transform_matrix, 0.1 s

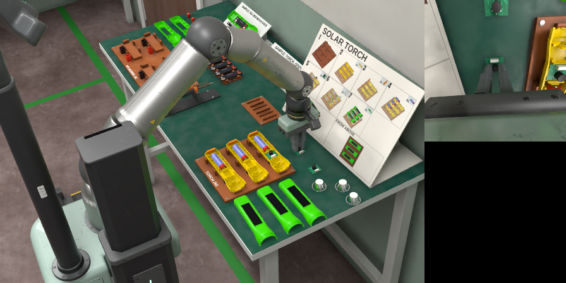R 91 -568 17, 0 0 -100, -7 100 0, 11. Camera -1019 140 1206, 70 -28 -66, -44 -90 -9
matrix: -0.998 -0.068 0.002 0.091 -0.068 0.998 -0.004 -0.568 -0.001 -0.004 -1.000 0.017; gripper: 0.011

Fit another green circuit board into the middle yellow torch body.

matrix: -0.998 -0.068 0.002 0.091 -0.068 0.998 -0.004 -0.568 -0.001 -0.004 -1.000 0.021; gripper: 0.009
